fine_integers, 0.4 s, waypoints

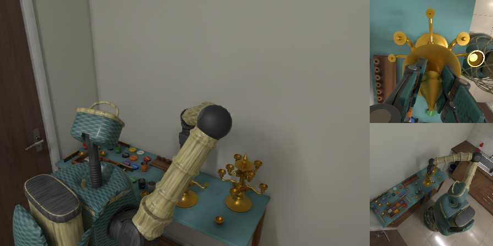R 572 -23 284, 0 0 -100, -100 -1 0, 26. Camera -463 -869 1174, 68 57 -46, 66 -75 4
57164,-2286,28418,-22272,22101,31,2632

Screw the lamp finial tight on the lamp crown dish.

57141,-2246,28324,-22425,22060,84,3934
